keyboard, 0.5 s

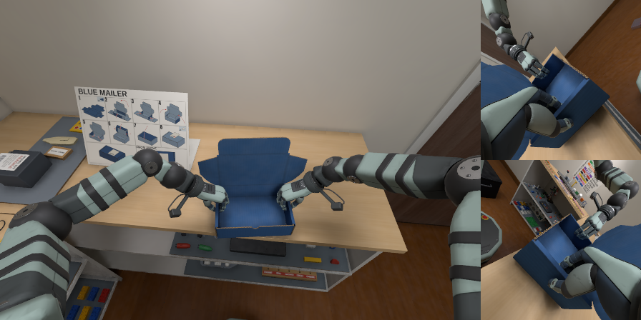R 151 633 355, -5 100 -1, -100 -5 -3, 5, tips 12 29 104, 18 46 105, 3 46 106, -11 47 102. L -71 630 346, 5 100 0, -100 5 -8, 5, tips 12 -30 104, 17 -47 105, 3 -47 106, -11 -48 103. Base. Head 6 49. Camera 1512, 0 75 66, 100 0 0

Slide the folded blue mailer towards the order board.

R> d4 r13 w27 e8 x5 L> d4 r10 w57 e8 x5
